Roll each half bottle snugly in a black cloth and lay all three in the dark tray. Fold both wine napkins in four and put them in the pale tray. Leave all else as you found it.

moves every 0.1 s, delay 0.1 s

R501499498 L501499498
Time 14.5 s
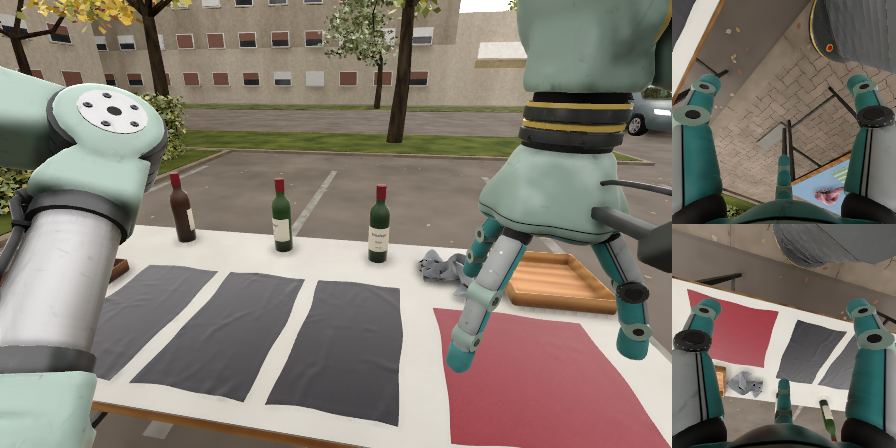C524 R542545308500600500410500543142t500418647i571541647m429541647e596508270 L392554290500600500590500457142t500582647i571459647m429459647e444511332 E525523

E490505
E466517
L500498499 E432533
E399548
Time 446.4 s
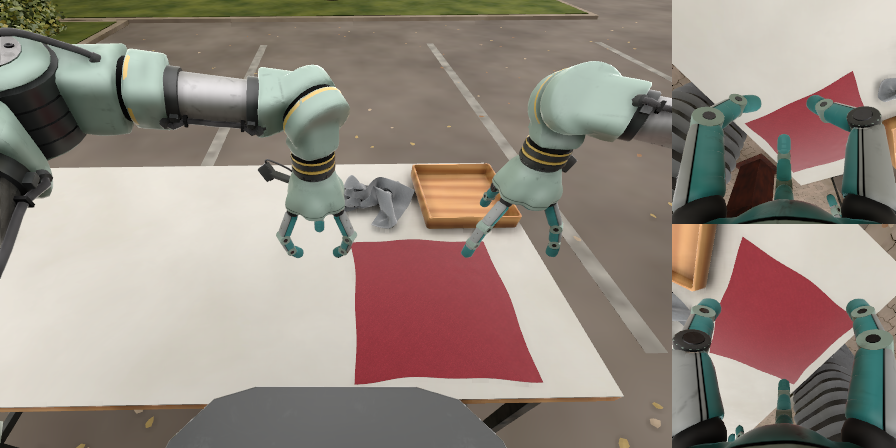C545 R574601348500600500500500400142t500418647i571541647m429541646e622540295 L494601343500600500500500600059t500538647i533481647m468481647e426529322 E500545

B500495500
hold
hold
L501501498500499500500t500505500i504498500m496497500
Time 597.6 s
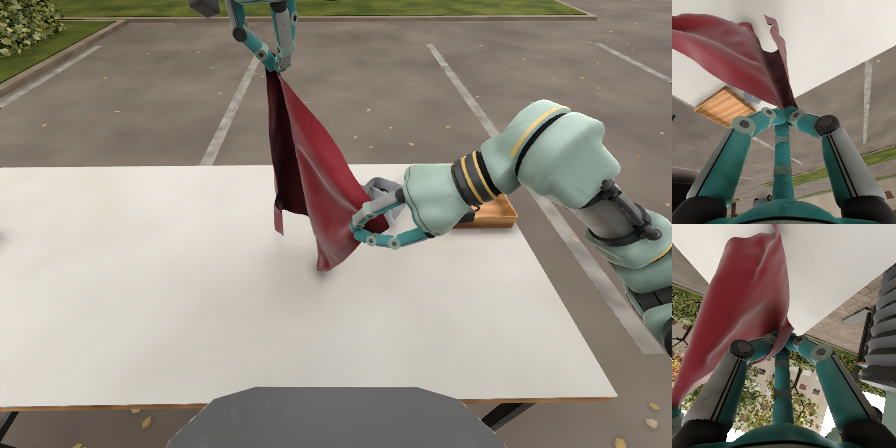C545 R511581331430569518472497404000t500493648i501507648m492502649e607578306 L480537370500596529400500500000t500508648i504498645m494494649e436486298 E500545

R492488492498507491500 L491506507497500500500
R492489492496508493500 L491506506497500500500
R491490492495509494500 L492504505497500500500
R490491492494510496500 L492504505498500500500
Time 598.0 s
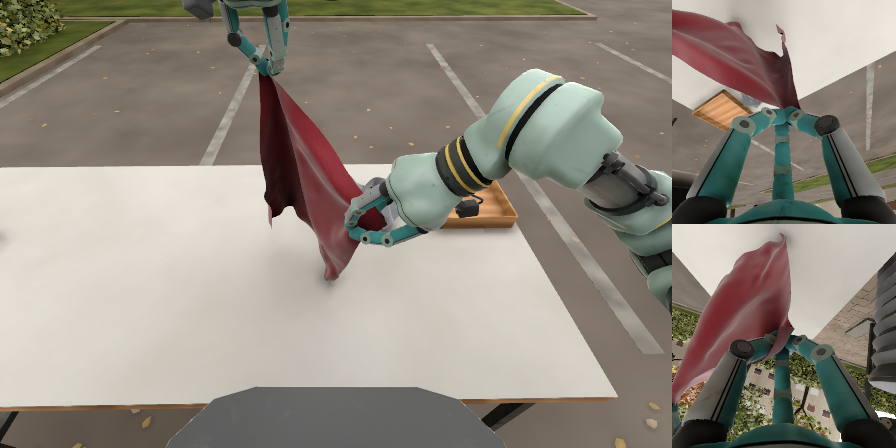C545 R509577329440577522463498407000t500493648i501507648m492502649e604566311 L477539373500597525400500500000t500508648i504498645m494494649e436489301 E500545

R489491492493511497500 L492505505498500500500e500513512
R488491492493511497500 L492505505498499500500e499514512
R486491492493511497500 L493505504497499499500
R485491492493511497500 L493505504497500500500
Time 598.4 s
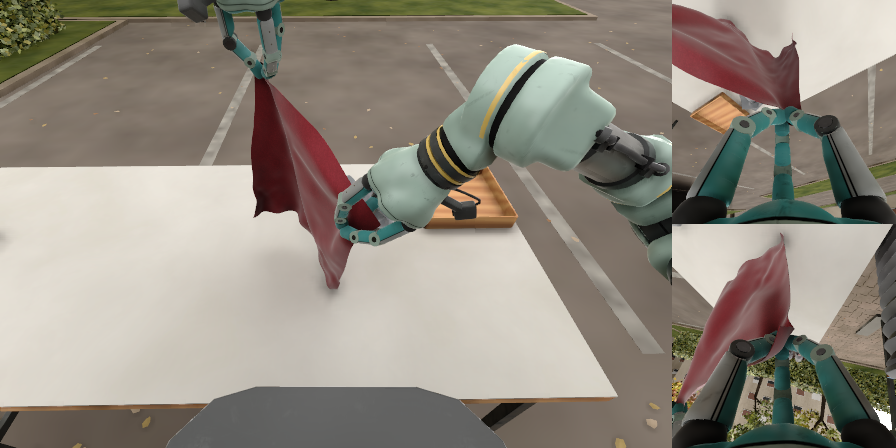C545 R505575327447582523450492414000t500493648i501507648m492502649e598555315 L475541375500597522400500500000t500508648i504498645m494494649e435492304 E500545

R485491491493511497500e481477510 L493504504498500500500
R485491491493511497500e479477509 L493505503498500500500
R484492491493511497500 L494505502498500500500
R483492491493511497500 L494505502497500500500
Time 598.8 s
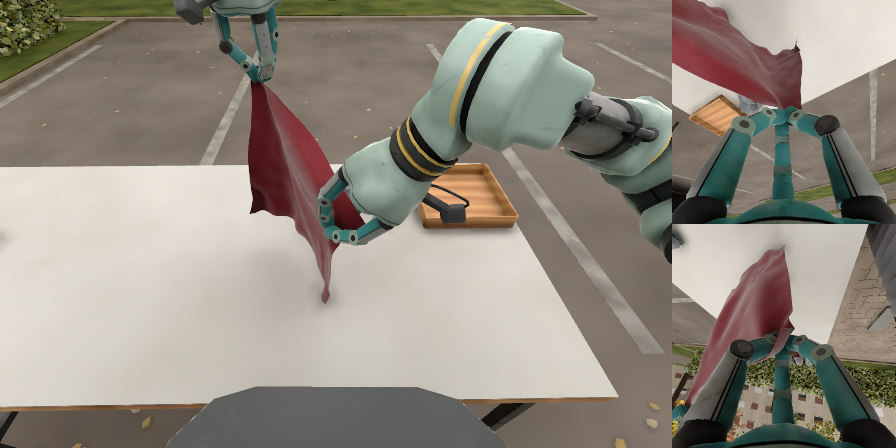C545 R500572324453585523438487422000t500493648i501507648m492502649e591545319 L473543377500598519400500500000t500508648i504498645m494494649e436494305 E500545

R482491492493511498500 L494504502
R483492492493511498500 L493505502498500500500
R483492492493511497500 L493505501498500500500
R483492492493511497500 L493505500497500500500
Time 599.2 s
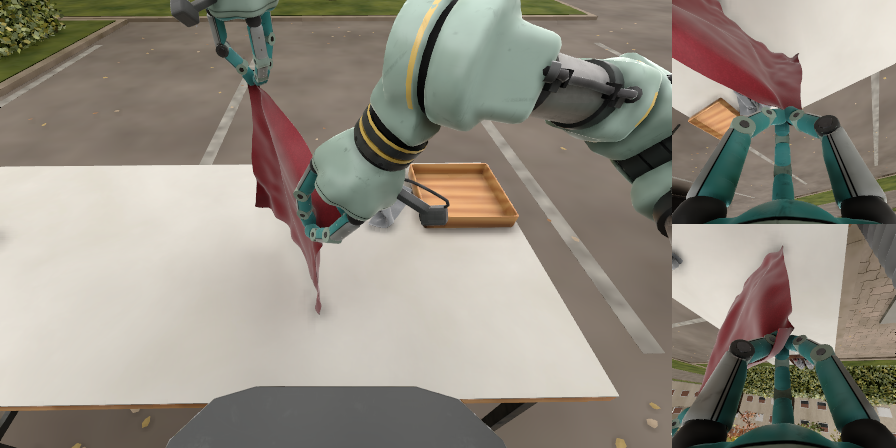C545 R494569321459589521428482433000t500493648i501507648m492501649e583535320 L470545378500599516400500500000t500508648i504498645m494494649e436496307 E500545

R482492492493511497500 L494505499497500500500e499510509
R482493492493511498500 L494505499497500500500e498511509
R482492492493511498500 L493506499
R482493493493511497500 L493506499498500500500
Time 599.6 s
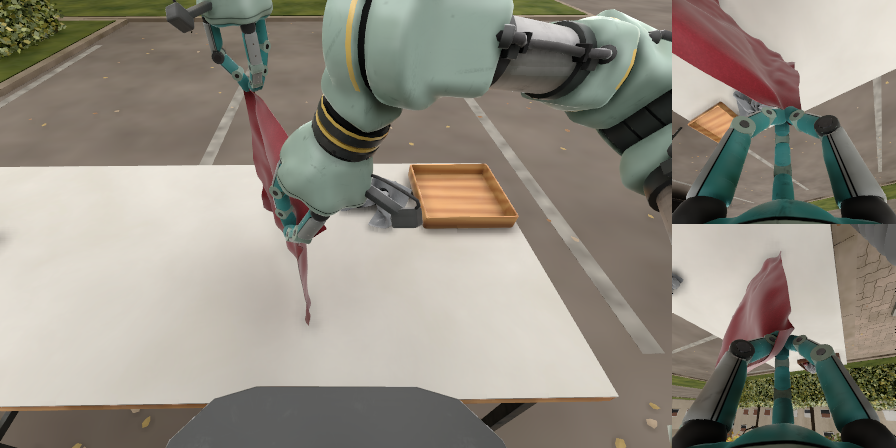C545 R488568319465592518418479446000t500493648i501507648m492501649e574527321 L468548379500599512400500500000t500508648i504498645m494494649e435499309 E500545

R482492493493511497500 L494506498498500500500
R482493493493511497500 L494505498497500500500
R481493493494511498500 L494506498497499500500
R480493493493510497500e474488498 L494506499497499500500
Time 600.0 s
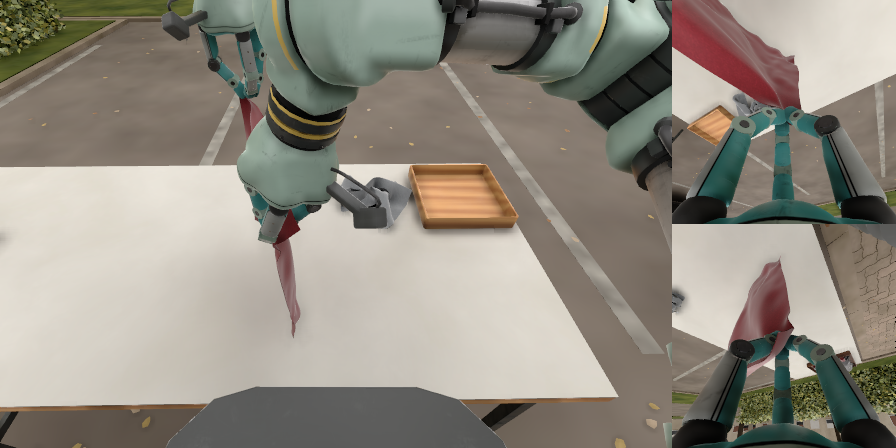C545 R481565317471595514411479460000t500493648i501507648m492501649e565520320 L466550379500600509400500500000t500508648i504498645m494494649e434501310 E500545

R480493493493510497500e474490498 L494506499498500500500
R479493493493511497500e474490497 L494506499498500500500
R479493493494511498500 L494506498498500500500
R479493493494511498500 L494506498497500500500
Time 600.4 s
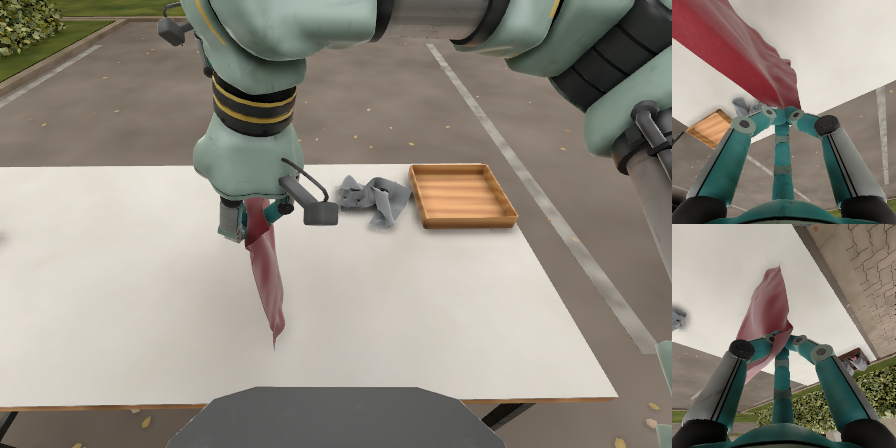C545 R474563314476597509406479475000t500493648i501507648m492501649e555515318 L464553379500600506400500499000t500508648i503498645m494494649e434502311 E500545

R479493493493511498500 L494506498497500500500
R478494493493511497500 L495506499
R479494494494510498500 L495506499498500500500e500511507
R482495494495509498500 L495505498e499511507
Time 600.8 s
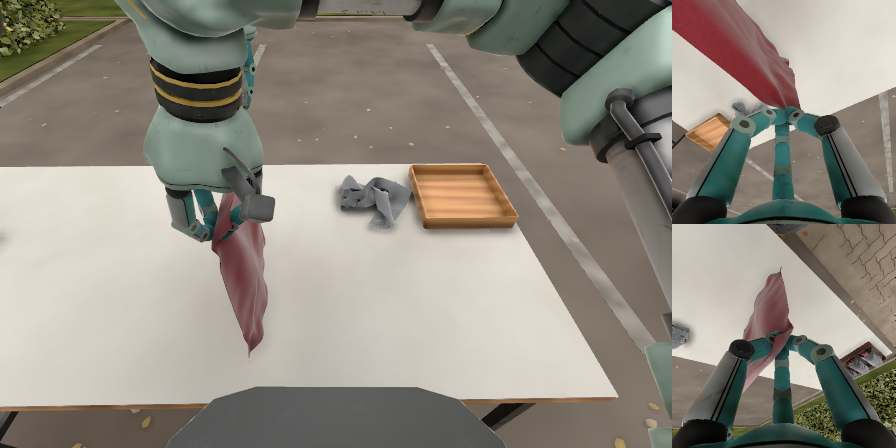C545 R466561312480598504402481490000t500493648i501507647m492501649e545510315 L461556379500600503400500500000t500508648i503498645m494494649e433504312 E500545

R486495495496507499500 L497504498498500501500e501512506
R490496496497505499500 L498503498e503508505
R495497497498503500500
L501499498500500500500
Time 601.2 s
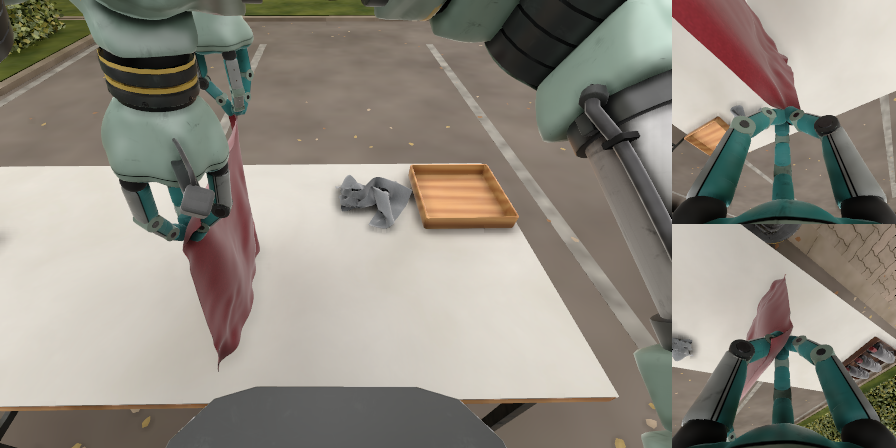C545 R461560311482598500402482499000t500493648i500507647m492501649e541508314 L460557379500600500400500500000t500508648i504498645m495494649e433506313 E500545

L501499498
R501499498500500500500
hold
hold
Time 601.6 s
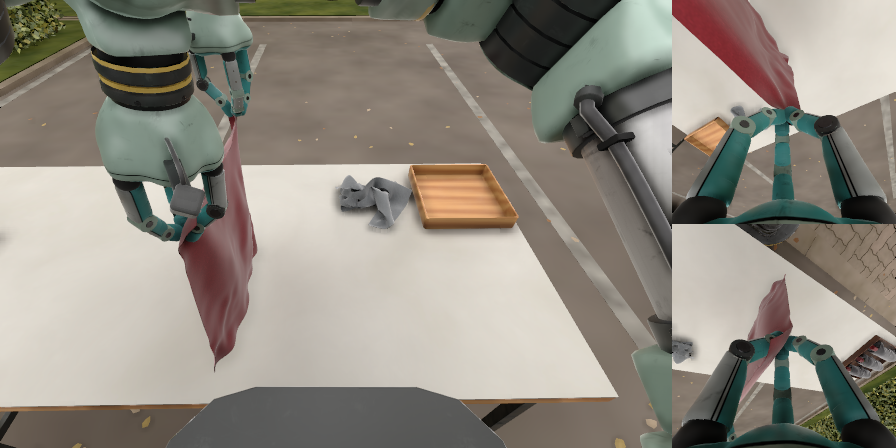C545 R460560311482598500402482500000t500493648i500507647m492501649e540509314 L460558379500600500400500500000t500508648i504498645m495494649e432506313 E500545

hold
hold
hold
hold
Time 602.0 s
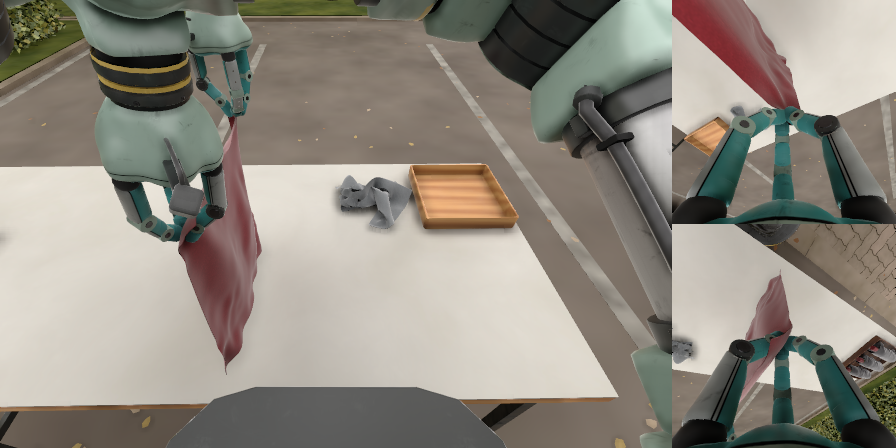C545 R460560311482598500402482500000t500493648i500507647m492501649e540509314 L460558379500600500400500500000t500508648i504498645m495494649e432506313 E500545

hold
hold
hold
hold
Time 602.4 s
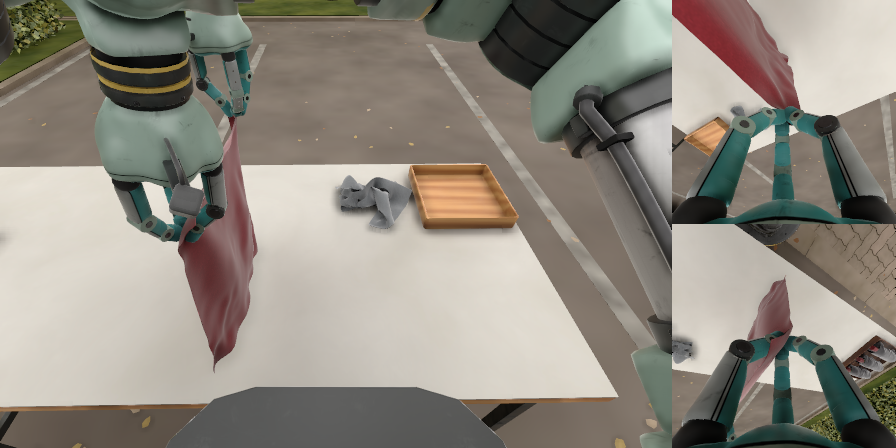C545 R460560311482598500402482500000t500493648i500507647m492501649e540509314 L460558379500600500400500500000t500508648i504498645m495494649e432506313 E500545

hold
hold
hold
hold
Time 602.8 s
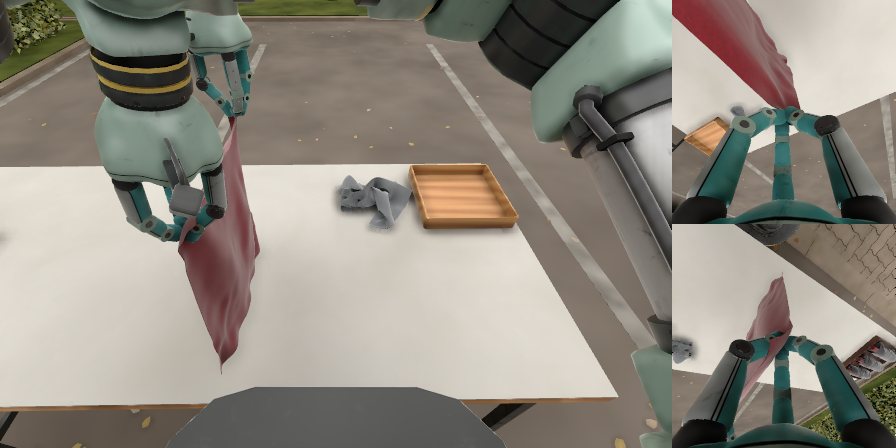C545 R460560311482598500402482500000t500493648i500508647m492501649e540509314 L460558379500600500400500500000t500508648i504498645m495494649e432506313 E500545

hold
hold
hold
hold
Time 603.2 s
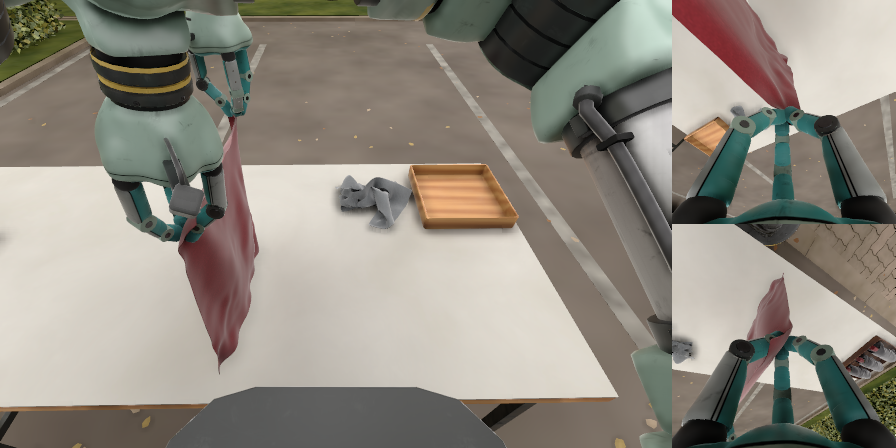C545 R460560311482598500402482500000t500493648i500508647m492501649e540509314 L460558379500600500400500500000t500508648i504498645m495494649e432506313 E500545

hold
hold
hold
hold
hold
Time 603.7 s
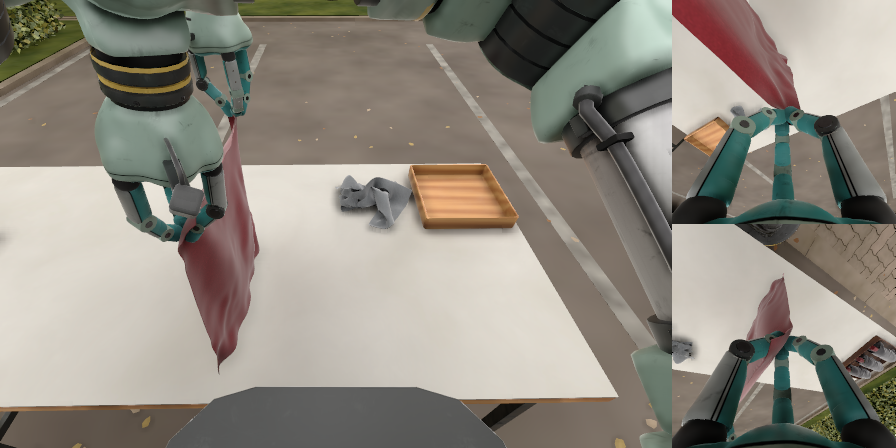C545 R460560311482598500402482500000t500493648i500508647m492501649e540509314 L460558379500600500400500500000t500508648i504498645m495494649e432506313 E500545

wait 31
R500500499500500499500 L500499498
R498503500 L499499497500500501500
R496506500500500498500 L497499496500500503500
R496509500500500497500 L497499496500500504500
R497513500501500497500 L498501496500500504500
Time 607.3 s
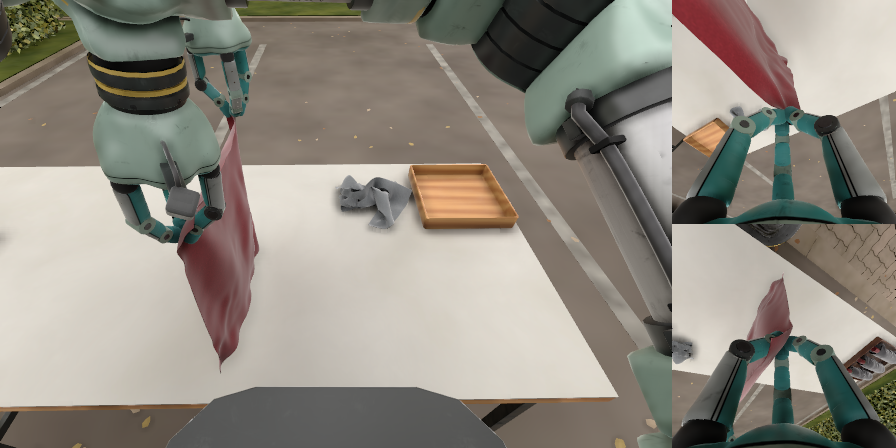C545 R459562311484599499401484500000t500493648i500508647m492501649e537509314 L458558378498600500400498500000t500508648i504498645m495494649e432506313 E500545

R499516500501500497500 L500503497500500503500
R502517500 L503510497
R506517499 L506515498
R509516499 L509517498
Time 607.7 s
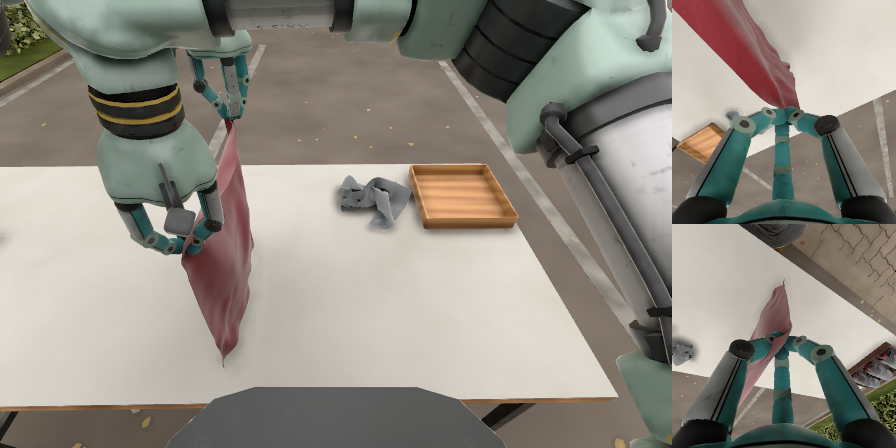C545 R459568312488599500401488499000t500493648i500508647m492501649e536512315 L458560378495600500400495500000t500508648i504498645m495494649e432507313 E500545

R512514499500500499500 L512515498
R515512499 L515513498500500499500
R517510499 L517511498
R517510499500500499500 L517510498
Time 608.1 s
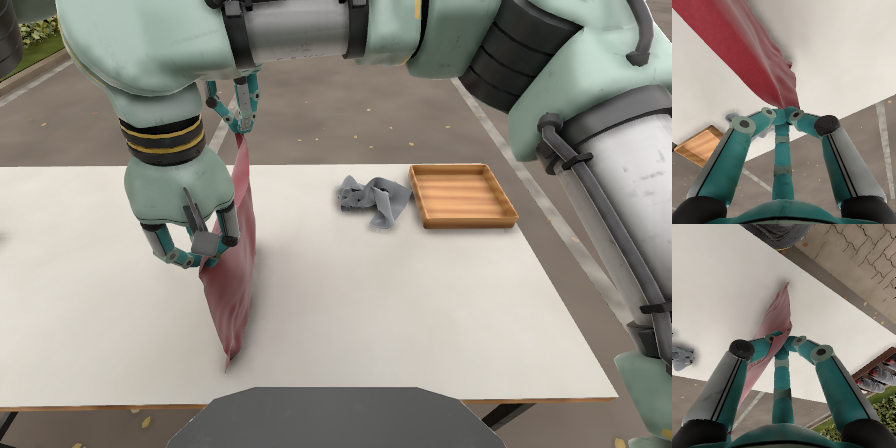C545 R463574312489599500401489499000t500493648i500508647m492501649e540515317 L462566378495600500400495500000t500508648i504498645m495494649e433509315 E500545

R517511498 L517511498500500499500
R517511499500500498500 L517511498500500498500
R516511499 L516511498
R516511499500500498500 L516511498500500498500
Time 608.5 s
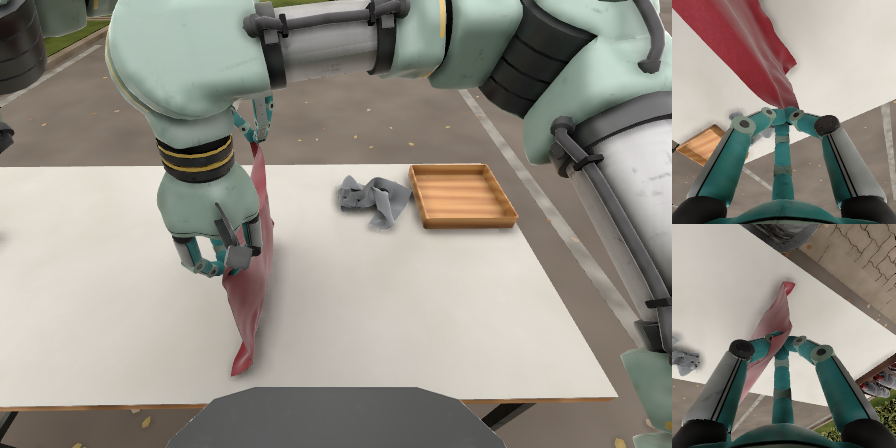C545 R468578312490600500400490499000t500493648i500508647m492501649e544517319 L468570378497600500400497500000t500508648i504498645m495494649e435512317 E500545

R516511499500500498500 L515512498500500498500
R515511499 L515512499
R515512498500500498500 L515511499501500498500
R515512499 L515512498
